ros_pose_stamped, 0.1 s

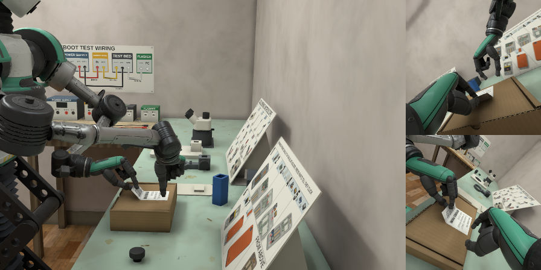R 475 -56 884, -1 17 -99, 2 99 17, 17, tips 15 24 124, 15 69 125, 7 44 75, -10 40 66, -21 39 60. L 385 -3 867, 70 -1 -71, -70 -18 -69, 0, tips 16 -41 123, 17 -50 124, 7 -45 62, -10 -43 56, -22 -42 50. Base. Camera 578 -1172 1285, 0 98 -22, 100 0 2
right_pose: {position: {x: 0.4754, y: -0.0562, z: 0.8844}, orientation: {x: -0.008, y: -0.996, z: -0.084, w: 0.007}}
right_gripper: {position: 0.0172}
right_thumb: {thumb_x: 0.0147, thumb_y: 0.0241, thumb_z: 0.1243}
right_index: {index_x: 0.0151, index_y: 0.0687, index_z: 0.1252}
right_middle: {middle_x: 0.0067, middle_y: 0.0439, middle_z: 0.0747}
right_ring: {ring_x: -0.0099, ring_y: 0.0404, ring_z: 0.0658}
right_little: {little_x: -0.0213, little_y: 0.0392, little_z: 0.0595}
left_pose: {position: {x: 0.3848, y: -0.0031, z: 0.8670}, orientation: {x: -0.709, y: 0.593, z: -0.294, w: 0.242}}
left_gripper: {position: 0.0000}
left_thumb: {thumb_x: 0.0160, thumb_y: -0.0407, thumb_z: 0.1230}
left_index: {index_x: 0.0169, index_y: -0.0501, index_z: 0.1242}
left_middle: {middle_x: 0.0067, middle_y: -0.0451, middle_z: 0.0624}
left_ring: {ring_x: -0.0104, ring_y: -0.0431, ring_z: 0.0558}
left_little: {little_x: -0.0222, little_y: -0.0418, little_z: 0.0505}
base: {forward: 0.0000, left: 0.0000, turn_left: 0.000}

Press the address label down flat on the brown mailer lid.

right_pose: {position: {x: 0.4760, y: -0.0223, z: 0.8767}, orientation: {x: -0.007, y: -1.000, z: -0.016, w: 0.003}}
right_gripper: {position: 0.0171}
right_thumb: {thumb_x: 0.0145, thumb_y: 0.0240, thumb_z: 0.1243}
right_index: {index_x: 0.0149, index_y: 0.0690, index_z: 0.1252}
right_middle: {middle_x: 0.0066, middle_y: 0.0439, middle_z: 0.0748}
right_little: {little_x: -0.0210, little_y: 0.0392, little_z: 0.0596}
left_pose: {position: {x: 0.3844, y: -0.0034, z: 0.8673}, orientation: {x: -0.709, y: 0.593, z: -0.294, w: 0.242}}
left_thumb: {thumb_x: 0.0214, thumb_y: -0.0614, thumb_z: 0.1138}
left_index: {index_x: 0.0212, index_y: -0.0309, index_z: 0.1145}
left_middle: {middle_x: 0.0066, middle_y: -0.0451, middle_z: 0.0628}
left_ring: {ring_x: -0.0105, ring_y: -0.0432, ring_z: 0.0556}
left_little: {little_x: -0.0215, little_y: -0.0413, little_z: 0.0508}
base: {forward: 0.0001, left: 0.0000, turn_left: 0.000}
